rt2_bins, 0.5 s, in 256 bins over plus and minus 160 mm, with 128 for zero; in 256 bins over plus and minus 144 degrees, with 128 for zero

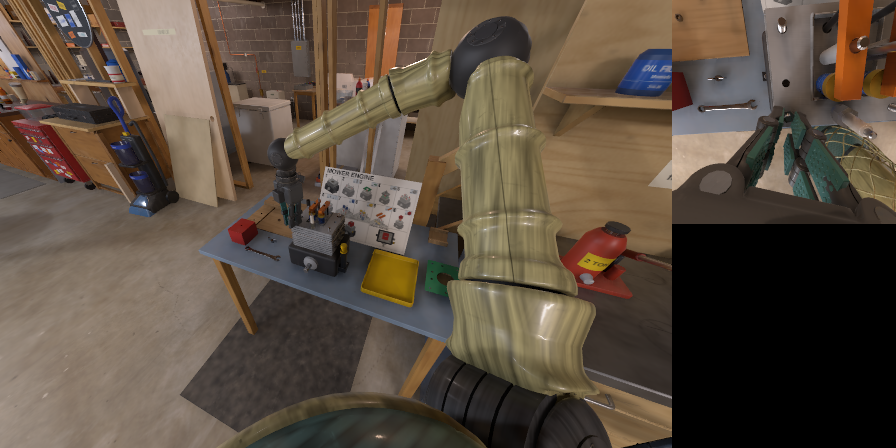R 726 -248 218, 0 0 -100, -97 -26 0, 12. Base. Head -32 38. Camera 124 -46 683, 67 -42 -62, -53 -85 0

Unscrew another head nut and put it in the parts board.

0 140 123 126 128 128 72 193 128 128 128 128 128
